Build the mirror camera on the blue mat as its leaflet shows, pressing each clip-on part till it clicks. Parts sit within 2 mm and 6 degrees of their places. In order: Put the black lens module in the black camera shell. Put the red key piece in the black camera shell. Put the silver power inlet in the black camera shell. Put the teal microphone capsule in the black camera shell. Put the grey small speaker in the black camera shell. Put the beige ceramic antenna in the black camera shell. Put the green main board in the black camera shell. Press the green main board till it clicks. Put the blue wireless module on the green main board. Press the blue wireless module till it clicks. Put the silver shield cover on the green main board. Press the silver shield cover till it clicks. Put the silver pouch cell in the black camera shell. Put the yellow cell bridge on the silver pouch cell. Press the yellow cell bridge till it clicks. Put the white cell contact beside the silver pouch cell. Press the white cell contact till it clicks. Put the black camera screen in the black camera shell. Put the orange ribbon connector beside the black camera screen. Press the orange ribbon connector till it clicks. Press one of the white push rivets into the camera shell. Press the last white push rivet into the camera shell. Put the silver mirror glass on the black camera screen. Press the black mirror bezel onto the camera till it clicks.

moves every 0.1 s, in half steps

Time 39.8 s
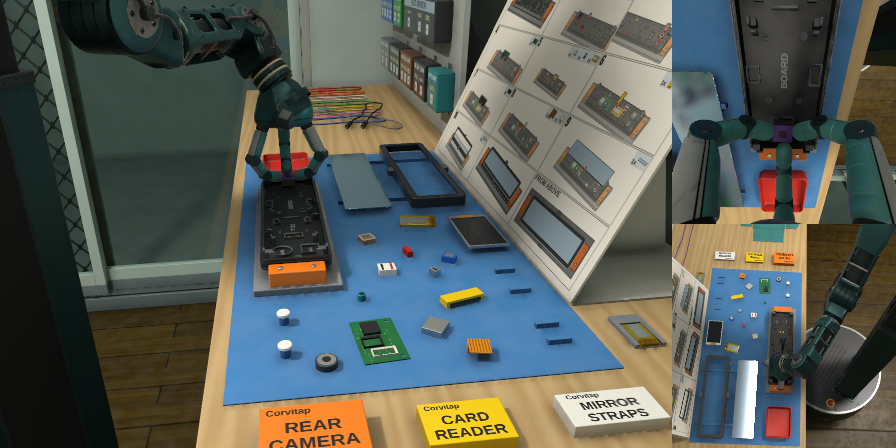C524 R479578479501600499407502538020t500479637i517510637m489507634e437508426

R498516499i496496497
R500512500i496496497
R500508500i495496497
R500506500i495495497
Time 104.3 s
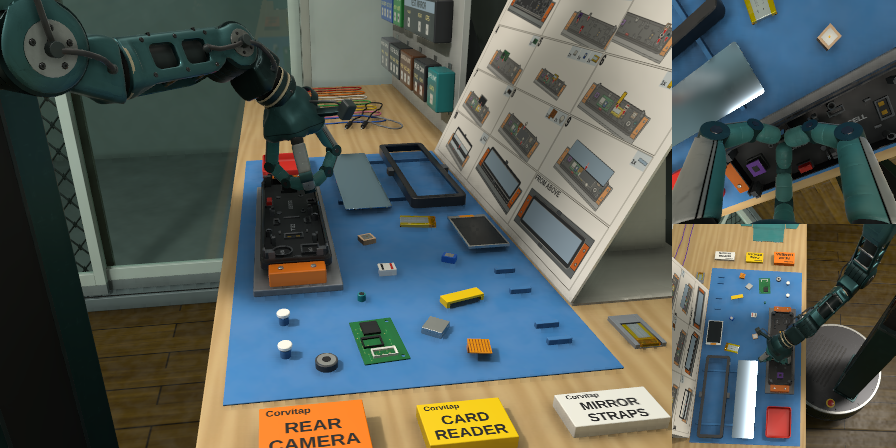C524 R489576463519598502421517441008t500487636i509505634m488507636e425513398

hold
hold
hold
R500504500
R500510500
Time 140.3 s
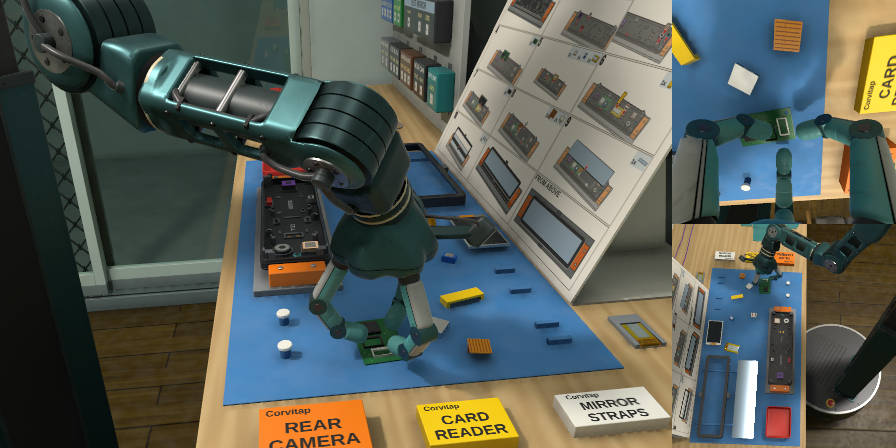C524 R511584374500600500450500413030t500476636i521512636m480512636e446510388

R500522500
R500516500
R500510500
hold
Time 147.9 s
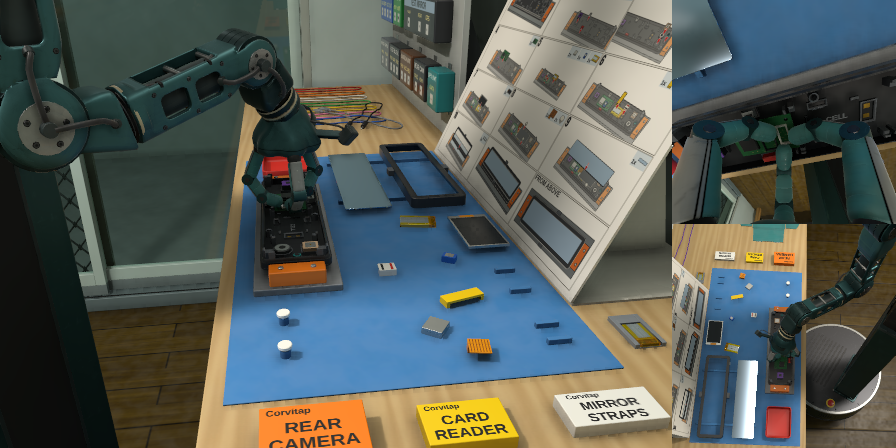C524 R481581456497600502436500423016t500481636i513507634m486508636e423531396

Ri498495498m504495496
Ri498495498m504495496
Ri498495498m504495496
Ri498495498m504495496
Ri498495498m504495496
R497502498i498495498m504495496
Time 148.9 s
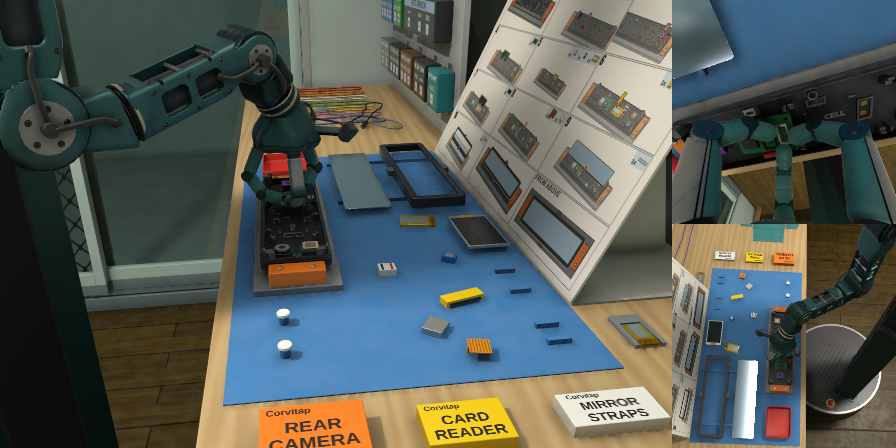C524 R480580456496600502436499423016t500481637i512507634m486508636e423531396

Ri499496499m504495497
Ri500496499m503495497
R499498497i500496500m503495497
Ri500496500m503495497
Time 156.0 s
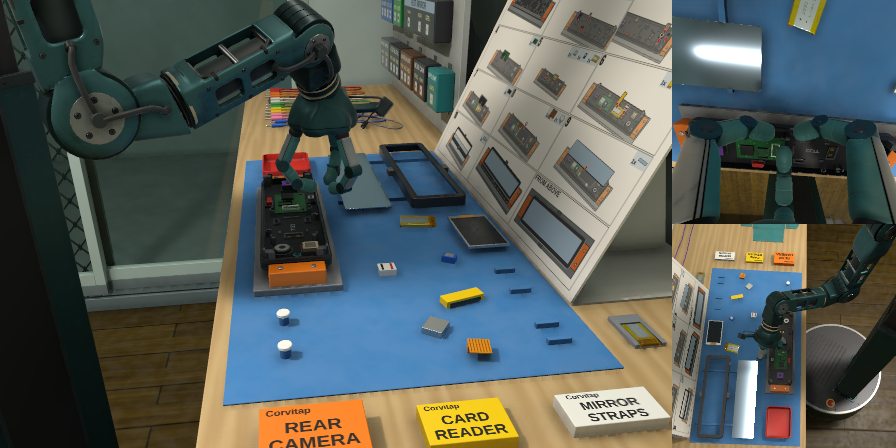C524 R497574453500600500471500404024t500480636i518510637m482510637e436530405

R582504440498476499500
R582508440498476499500
R582510440500476500500
R578510443500478500500
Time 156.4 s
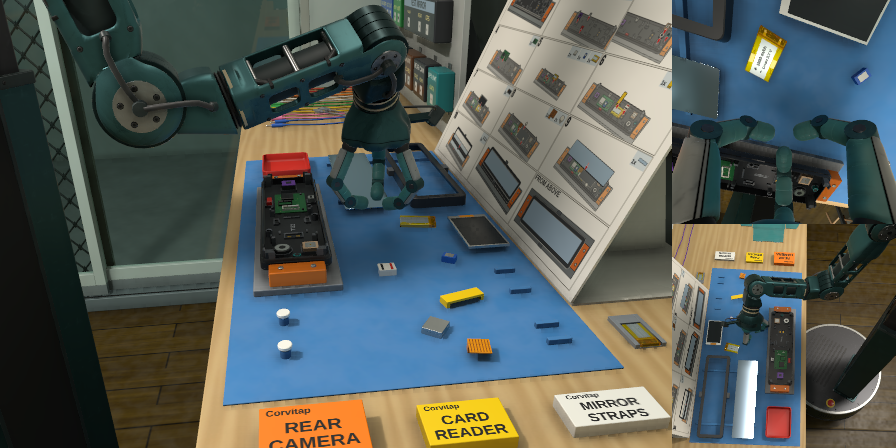C524 R515575440499600501490500401024t500480636i518510637m482510637e450527405

R573510447498480499500
R566510451498482499500
R556508459498484499500
R547506466500486500500
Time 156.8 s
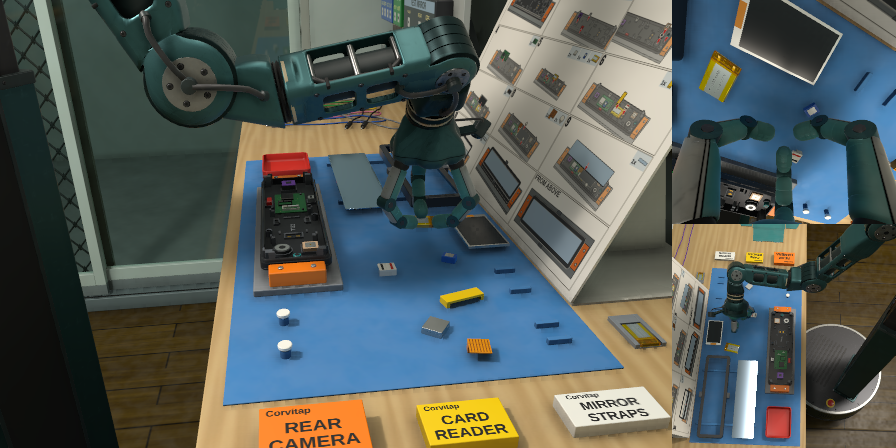C524 R530577429500600500504500400024t500480636i518510637m482510637e465521404

R539504472501490498500
R530504479499492497500
R521504485498494499500
R514502490500496500500
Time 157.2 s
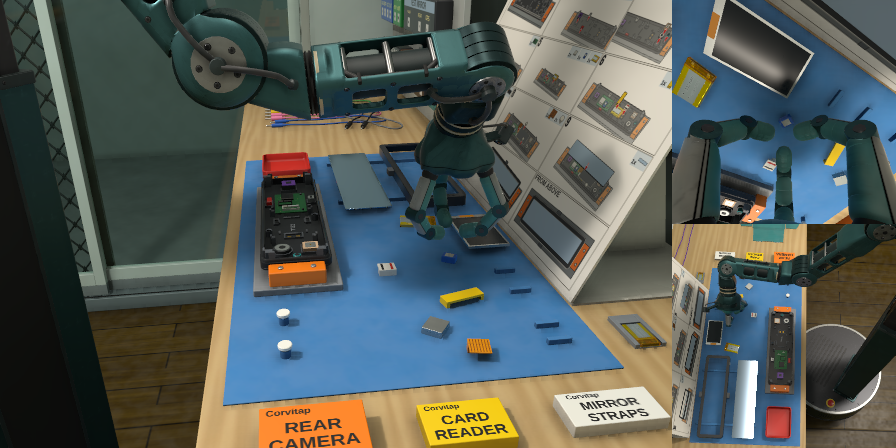C524 R537578424500600500511500401024t500480636i518510637m482510637e473517402

R505502496500498500500
R501500498
hold
hold
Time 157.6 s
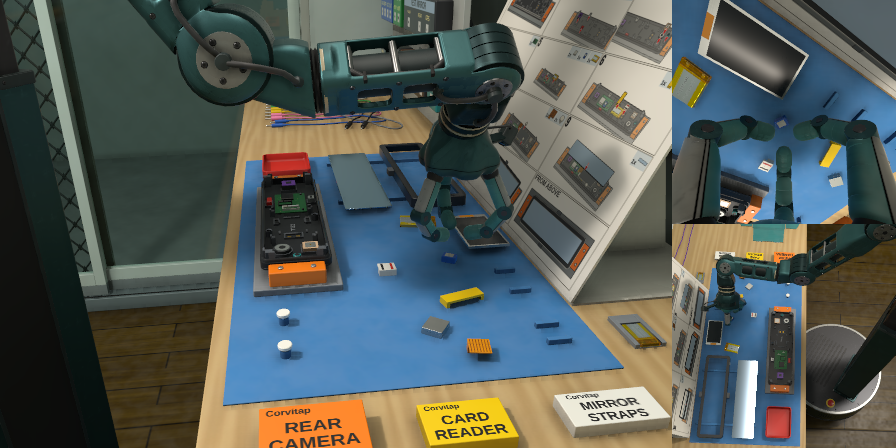C524 R538579424500600500512500401024t500480636i518510637m482510637e474516402

R499506502
R499514502500502500500
R500524500
R498530499500504500500
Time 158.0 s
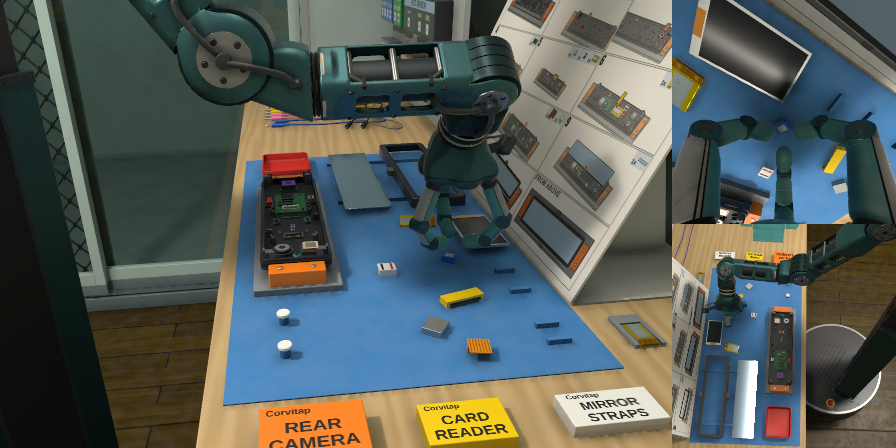C524 R537583424500600500510500401024t500480636i518510637m482510637e474516402

R498526499
R498522499
R500516500
R500510500
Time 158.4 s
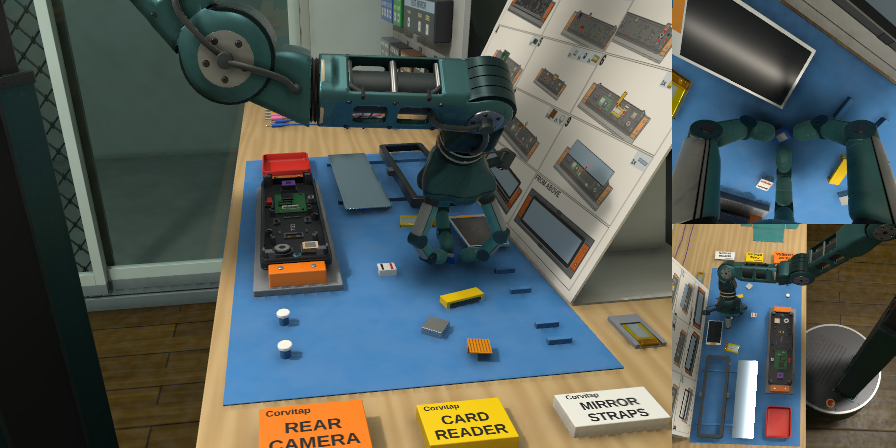C524 R537587424500600500509500400024t500480636i518510637m482510637e474516402

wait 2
R500500500
hold
Rt500503501i497498500m503498500
Rt500505501i495497500m505497500
Rt500505500
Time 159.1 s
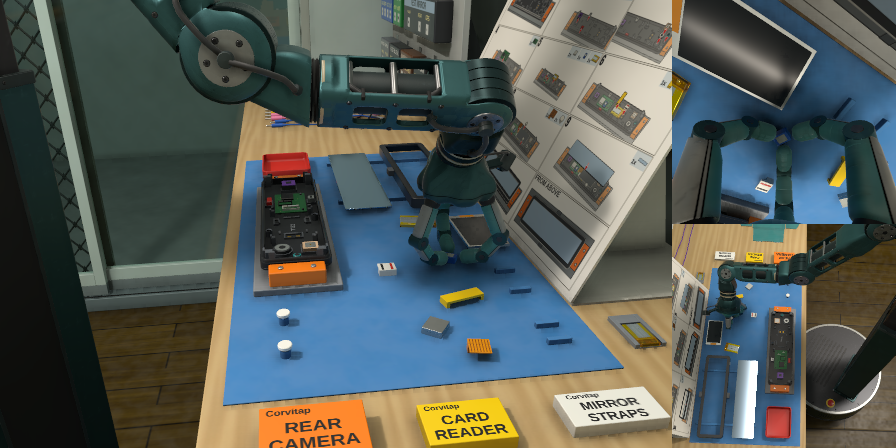C524 R537587424500600500509500400019t500482637i516509637m485509637e474516402

Rt500505500i495497500m505497500
Rt500501499i498499499m502499499
Rt500502497i496498497m505497496
Rt500504496i495497495m507496494
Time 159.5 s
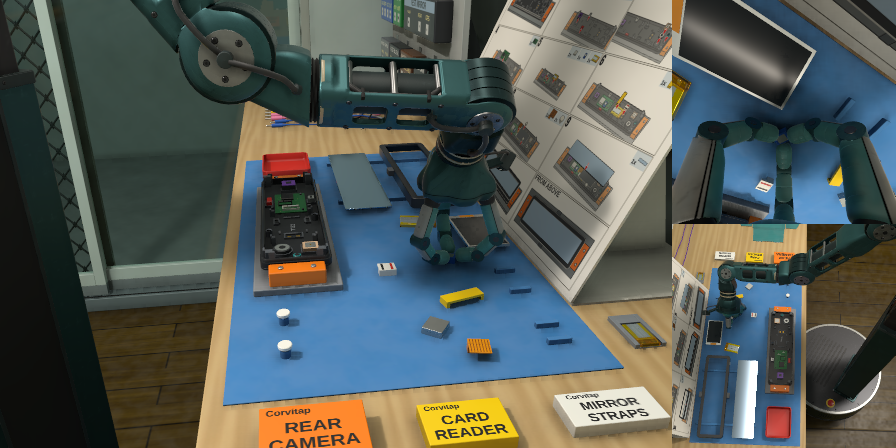C524 R537587424500600500509500400013t500484637i512507636m487508638e474516402

Rt500505496i495497496
R500498500
R500492500t500504497i499499499m505497496
R500482500
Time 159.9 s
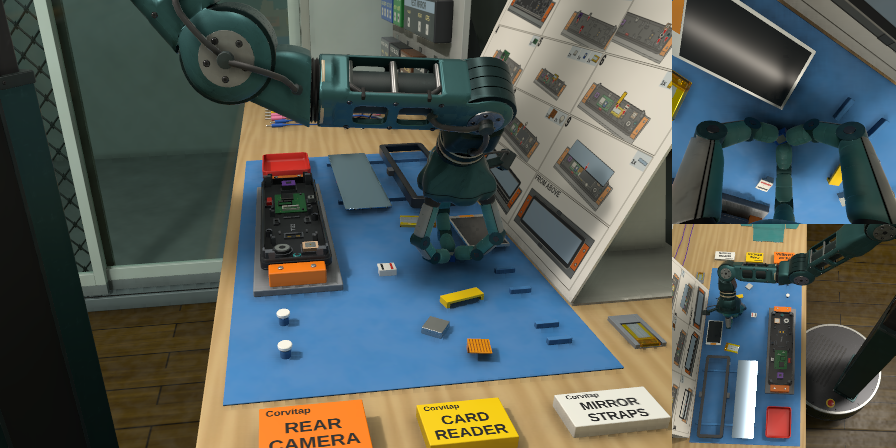C524 R537587424500600500509500400012t500484637i510506635m487508637e474516402

R499466502
R493454503500498500500t500504498
R472458518500492500500
R448468534499486502500
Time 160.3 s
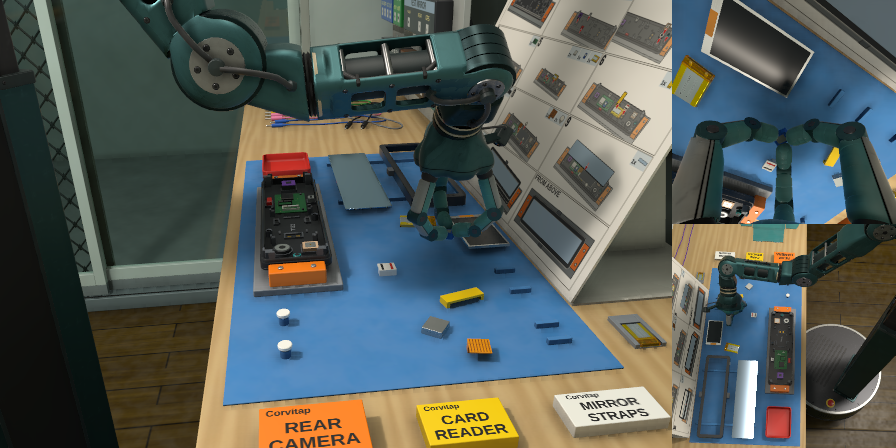C524 R536579424501600500511500401012t500484637i510506635m487508637e471518402

R428478544499480502500t500505497i498498499m506496496
R419486551500478500500i497498498m506496495
R415490553500478500500i497498498m507496495
R417490554499478502500t500506496i497498498
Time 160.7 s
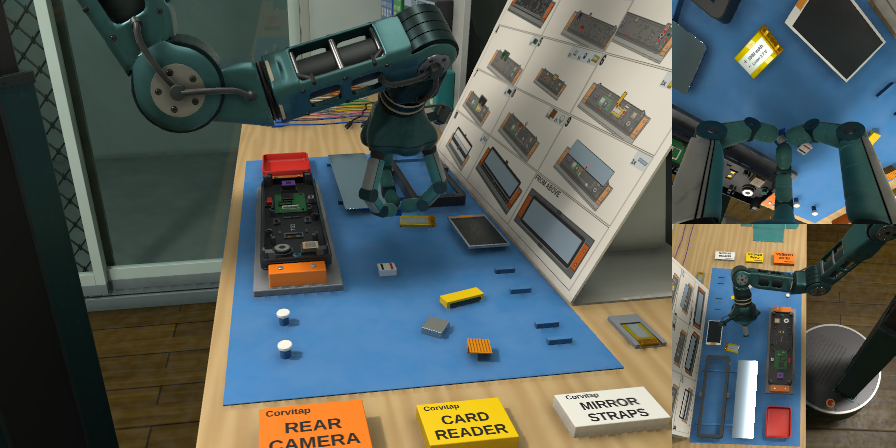C524 R518574436501600500527499404012t500484637i510506635m487508637e458525406

R417490554501476503500
R418490552502476501500
R419494551502478501500
R420498549501480503500
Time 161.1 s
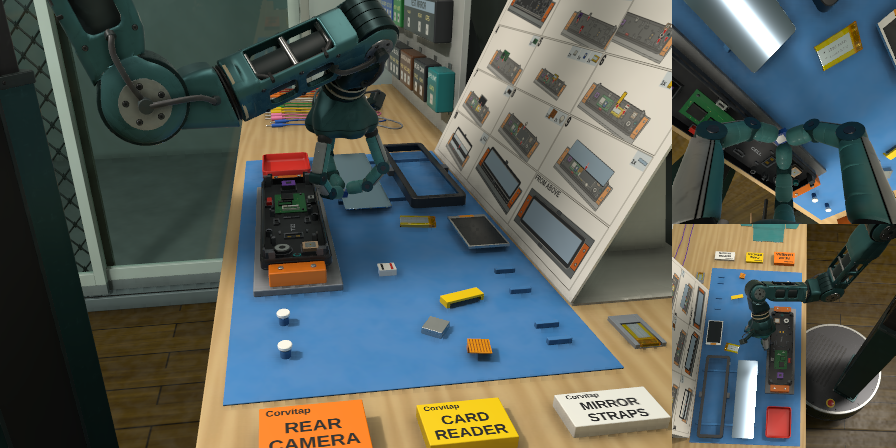C524 R500572448501600500544500410012t500484637i510506635m487508637e447528408

R426500546499480502500
R435502540500482500500t500505497i499498499m505496496
R446502534502486501500t500505496i498498498m506495495
R454504528501488503500t500505497i499498499m505496496
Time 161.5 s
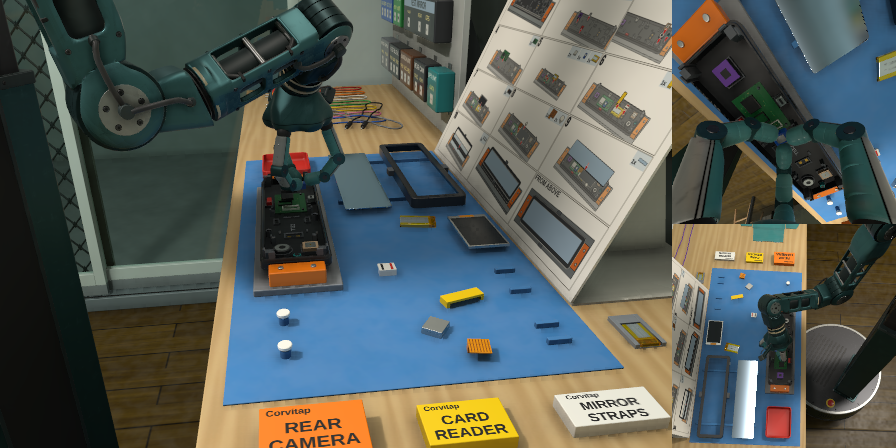C524 R486572456501600499555499416012t500484637i510506635m487508637e440529408

R467510522502490501500t500504497i500499499m504496496
R480518513502494501500i500499500m504496496
R490520505i500499500m504496496
R496514502i500499500m504496497
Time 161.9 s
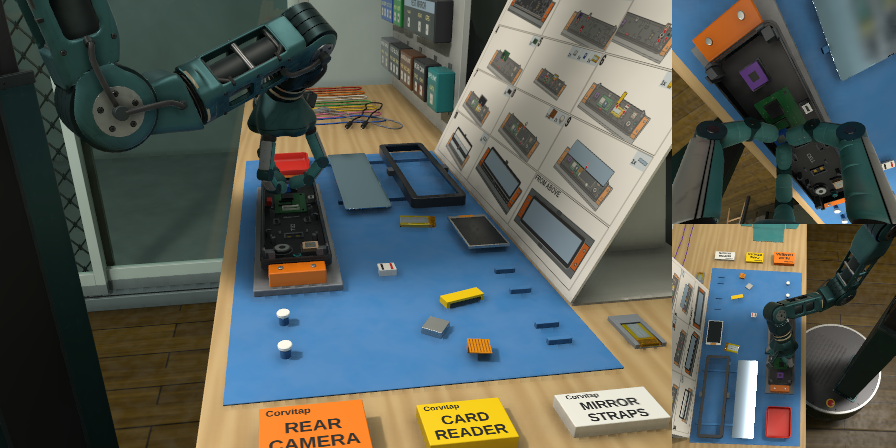C524 R480575460500600500560500420012t500484636i510506635m487508636e438530408

R500508500i500499500m504496497
Ri500498500m505496497
Ri499498499m505496496
Ri499498499m505496496
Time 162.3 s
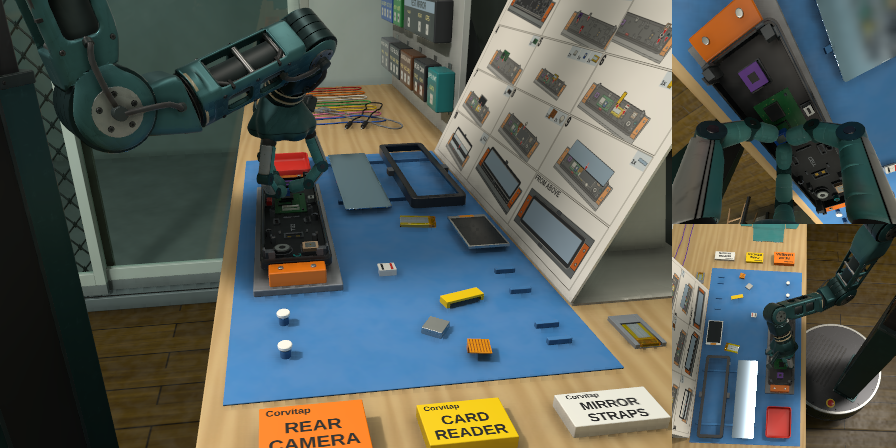C524 R480577460500600500560500420012t500484636i510506635m487508636e438530408

Ri499498499m505495496
R502504501500498500500i499498499m505495496
R502508501500496500500i499498499m505495496
R500512500i499498499m505495496
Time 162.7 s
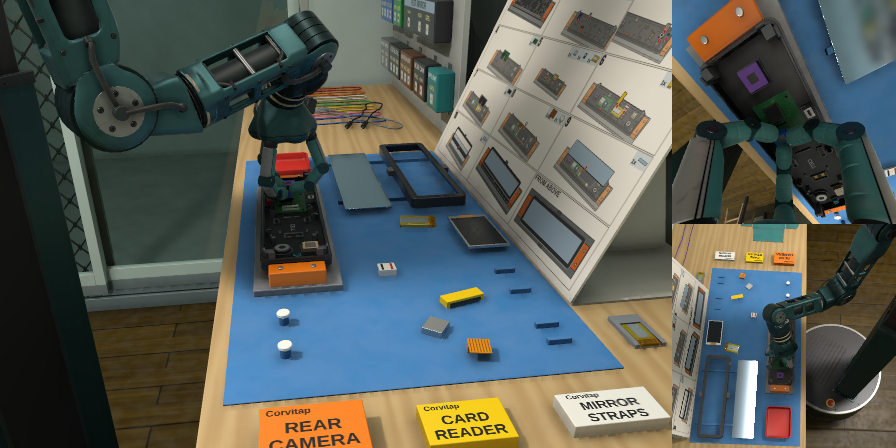C524 R480578461500600500561500421012t500484636i510506635m487508636e438530408

R500514500t500505497i499498499m505495496
R500512500i499498499m505495496
R500506500i499498499m505495496
R502502501t500504497i498499498m505495496
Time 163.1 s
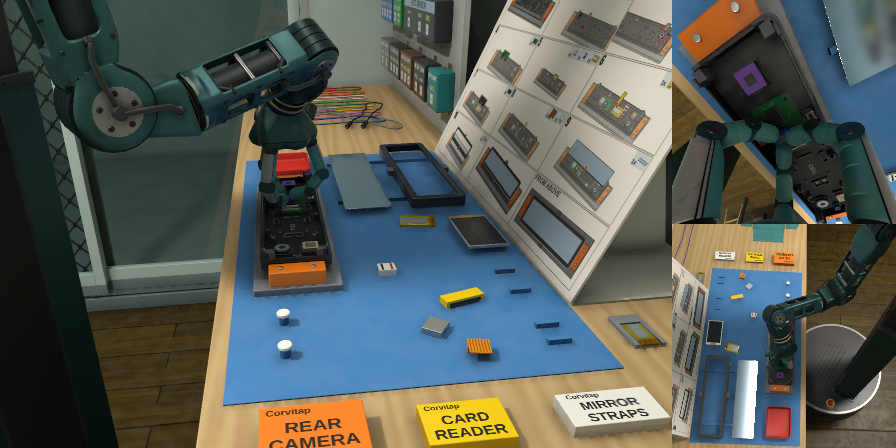C524 R480580461500600500561500421012t500484636i510506635m487508637e438530408

Rm505495496
R502500501m505495496
Ri497498498m506495495
Rt500505497m506494495
Rm506494495
Rt500504497m505495496
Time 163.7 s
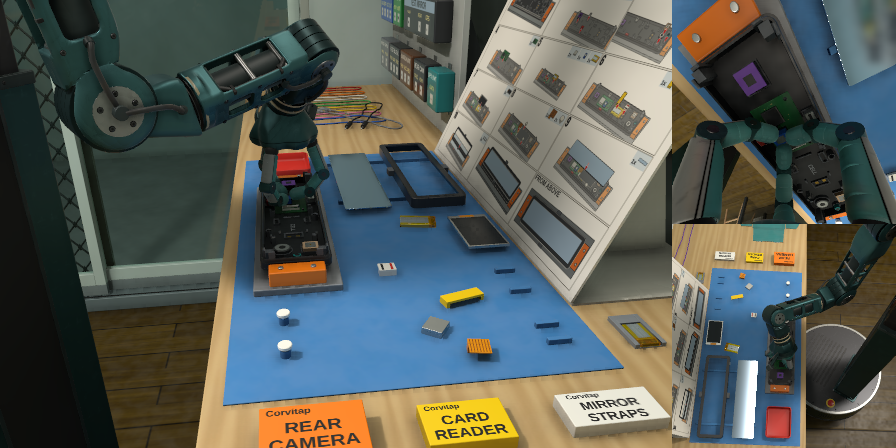C524 R480580461500600500561500421012t500484636i510506634m487508637e438530408

Rt500501499i499499499m502498499
Rt500499500i501500500m499500500
Rt500498500i502501500m499501500
Rt500497500m498501500
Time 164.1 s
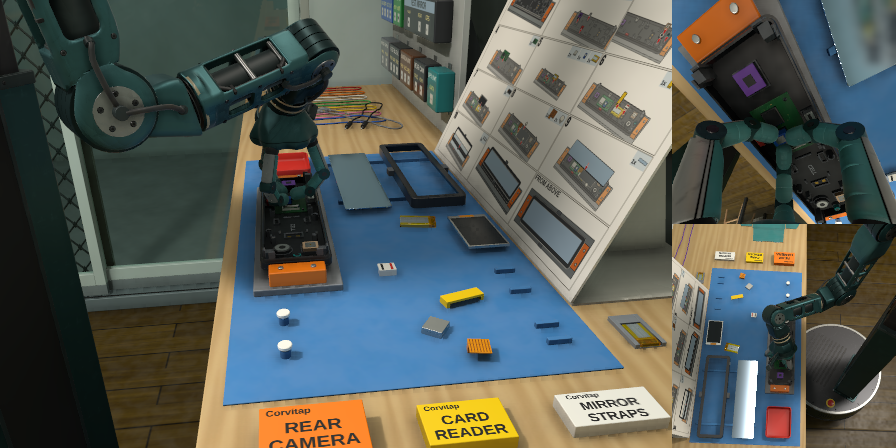C524 R480580461500600500561500421013t500483636i510506634m486508637e438530408

Rt500497500i503502500m497502500
Rt500497500i505503501m497502500
Ri505503502
hold
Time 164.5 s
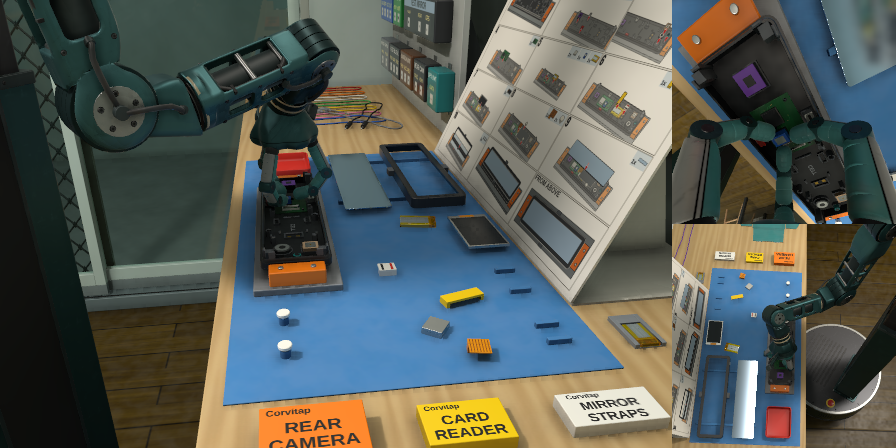C524 R480580461500600500561500421022t500480636i515509635m483510637e438530408

Ri502501501
hold
R501498498i501501500
hold
R500494500
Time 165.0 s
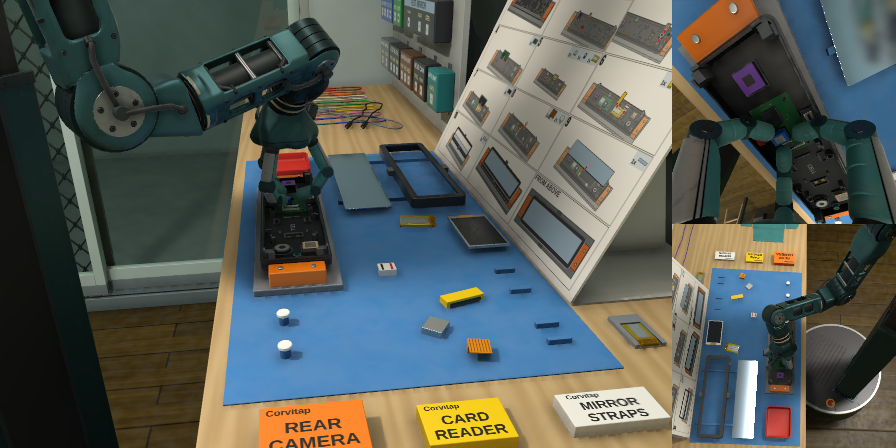C524 R480580461500600500561500421024t500479636i517510636m482510637e438530408

R500490500
R500490500
R500492500
hold
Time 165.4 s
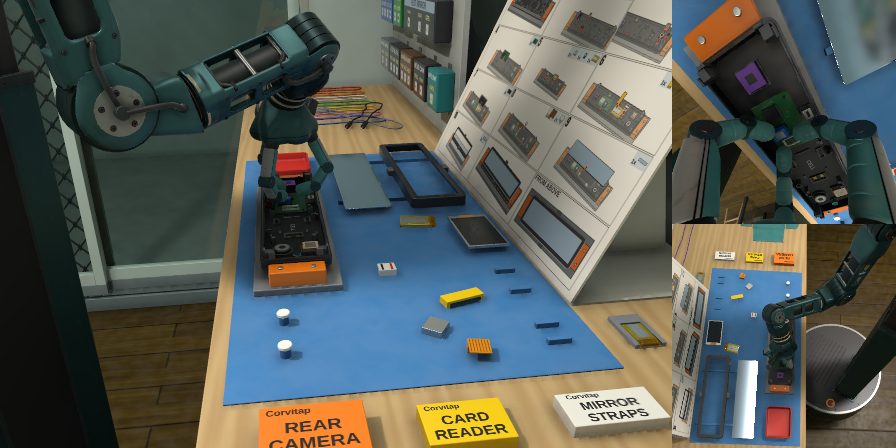C524 R480578461500600500561500421024t500479636i517510636m482510637e438530408

hold
hold
R500500500500496500500t500505500i496498500m505497499
R499500502500494500500
R497500501500492500500t500505500i496498500m505497500
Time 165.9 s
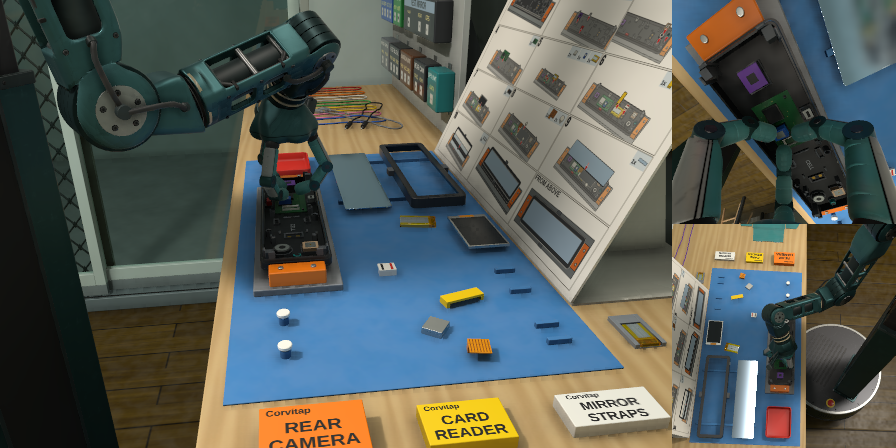C524 R480578461500600500563500422017t500483636i515509636m486508636e439530408

R496500500500488500500t500504500i496498500m504498500
R496500500500486500500t500504500i496498500m504498500
R497500498500486500500t500504500i496498500m504498500
R497500498500486500500t500504500i496498500m504498500
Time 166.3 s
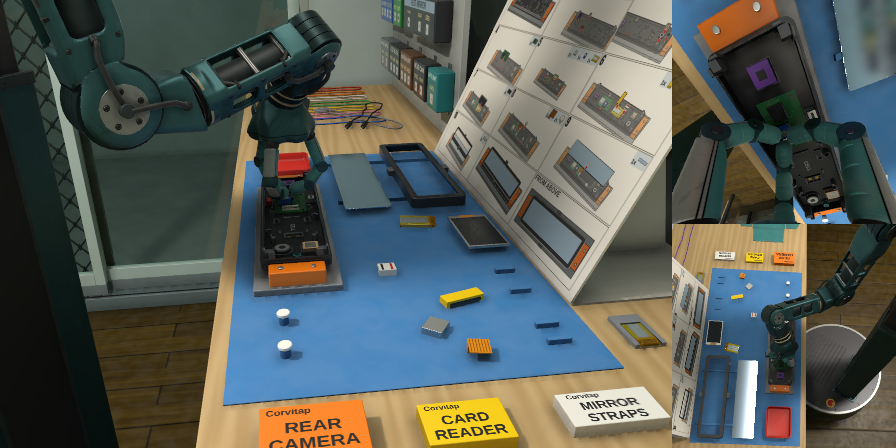C524 R479578461500600500570500429007t500488636i511506636m490506636e439529409

R498502499500490500500t500504500i496498500m504498500
R498504499500494500500t500504500i496498500m504497500
R500508500t500504500i496498500m504498500
R500512500t500501500i499500499m501499499
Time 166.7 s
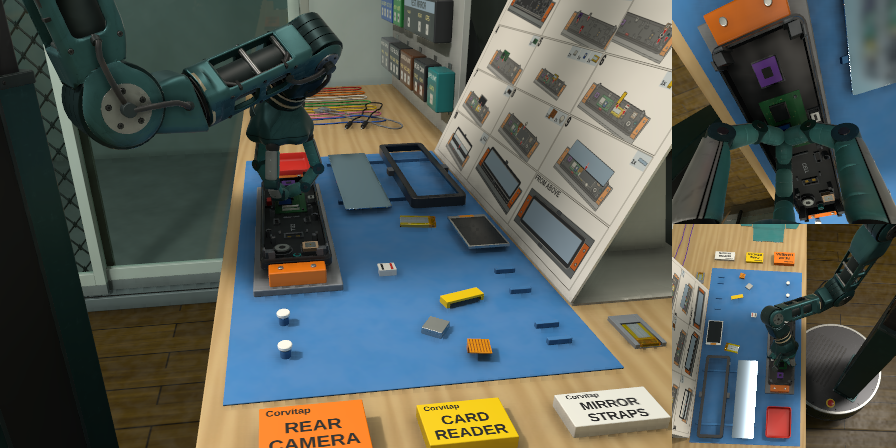C524 R479579460500600500574500433000t500492637i508504637m493504638e439529409

R500512500t500503498i496498497m504498497
R500516500t500504497i495497496m506497496
R500518500t500506496i492495494m509495494
R500522500t500507496i490494493m510494493
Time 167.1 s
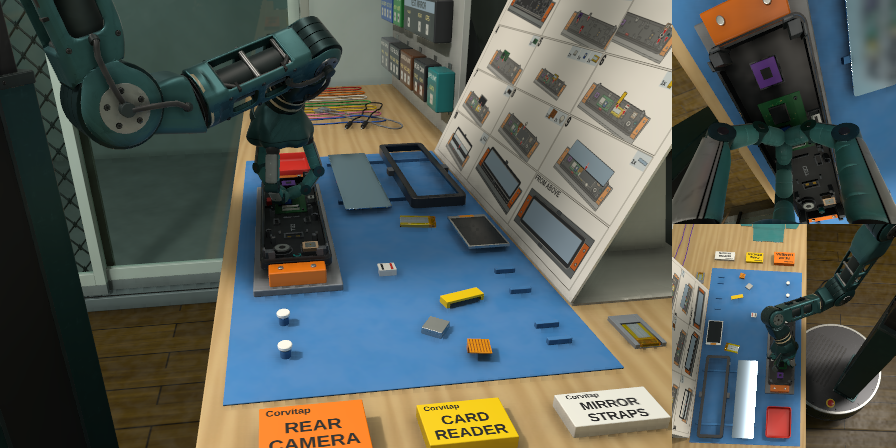C524 R479580460500600501574500433000t500492636i508504636m493504636e440529409

R500524500
hold
R498524499i491495495
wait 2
R498516499t500504498i493496496m507496496
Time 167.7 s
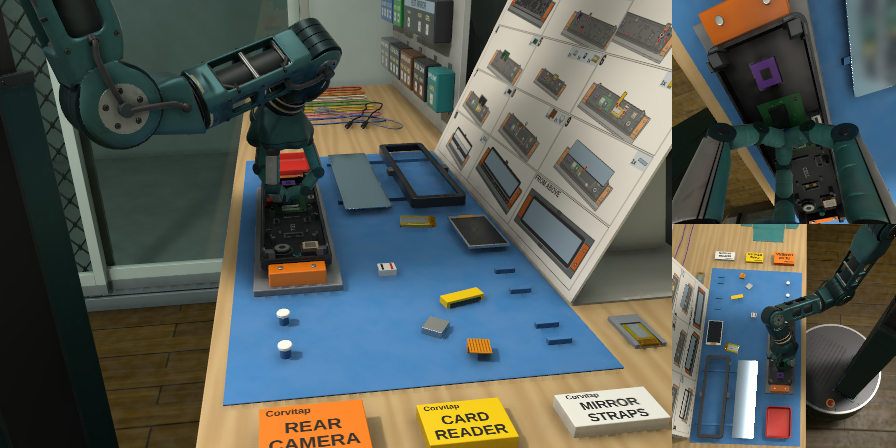C524 R479580461501600501574500433000t500493635i507504635m494504634e439529409

R498506499t500497500i500500499m500500499
R498492499t500489502i508505501m492505501
R498476499t500487503i511506502m489507502
R500468500t500491501
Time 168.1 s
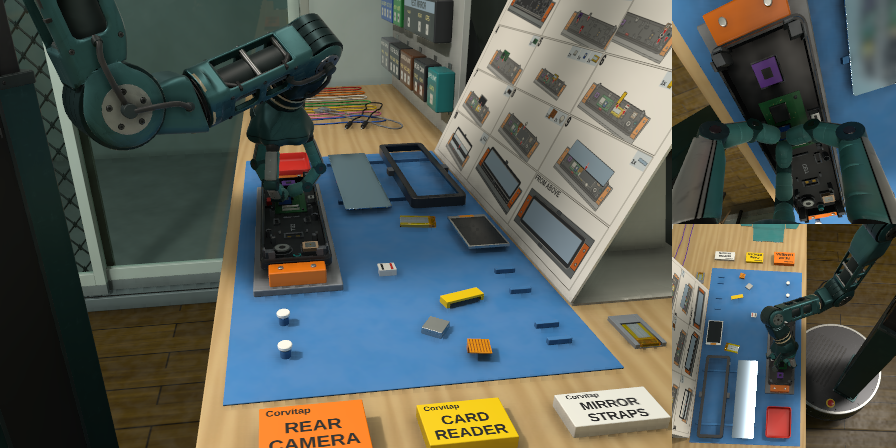C524 R479579461500600500574500433008t500486636i510506635m490506635e439530409

R500472500t500496500i505503501
R500480500
R500488500
hold
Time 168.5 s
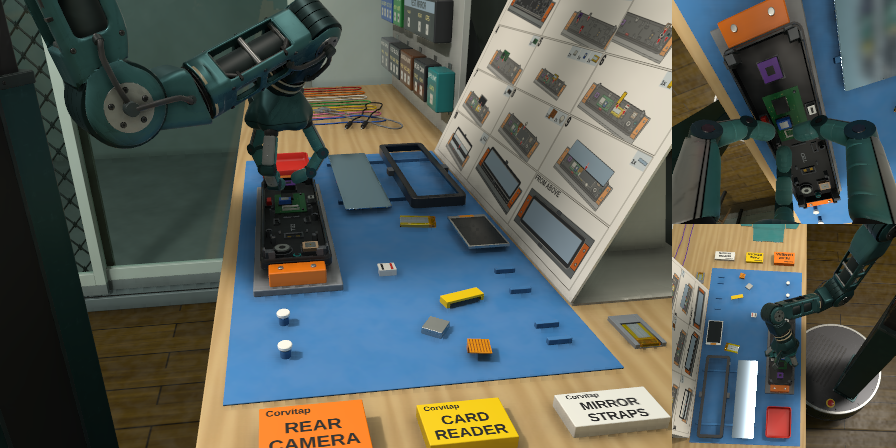C524 R479573460500600500574500433023t500480637i517510637m483510637e440529410

hold
hold
hold
R500502500e500492500
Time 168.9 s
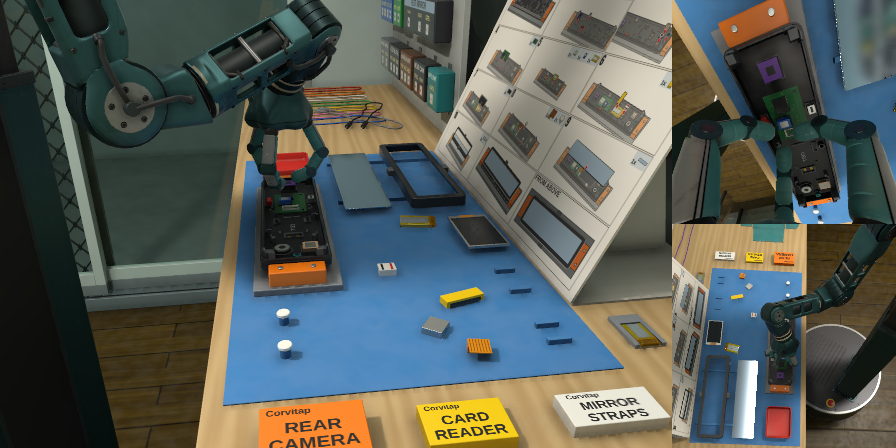C524 R479573460500600500574500433024t500480637i517510637m483510637e440529410

Re498482499
Re497472498
Re497468498
Re497466498
